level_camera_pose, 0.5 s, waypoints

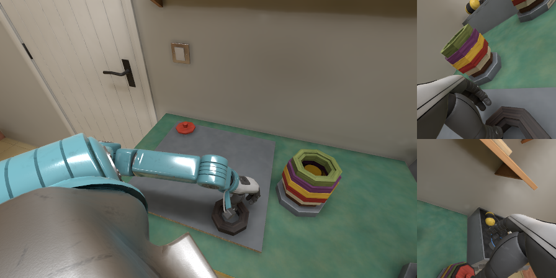R 444 98 136, 0 100 0, 80 0 60, 96, tips 15 -12 123, 21 106 124, 4 106 125. L 108 549 318, -1 100 0, -89 -1 -45, 42, tips 15 -18 124, 21 -75 125, 4 -75 125. Base. Camera 618, 0 66 75, 100 0 0
R611524284500600500580500560096t500500500i500500500m500500500 L527637329499600500411499455042t500500500i500500500m500500500 B500500500

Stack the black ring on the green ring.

L527646330500600500411500454042m500500501
